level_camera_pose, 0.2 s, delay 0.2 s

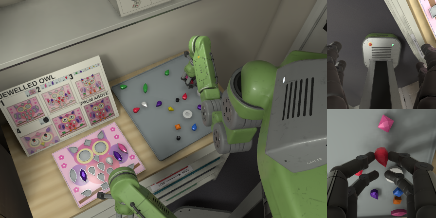R 196 1171 907, 0 100 1, 87 -1 50, 18, tips 18 -17 147, 18 17 147, -18 13 145, -18 -13 145. L -67 1089 287, 0 100 0, 11 0 99, 126, tips 18 74 147, 18 -74 147, -18 -74 147, -18 74 147. Base. Camera 1224, 4 84 54, 100 -5 0
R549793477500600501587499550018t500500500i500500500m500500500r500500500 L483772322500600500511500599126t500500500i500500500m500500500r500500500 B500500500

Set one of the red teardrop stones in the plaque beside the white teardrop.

R528793456500600500589500545003t500503499i500495499m500501500r500499500
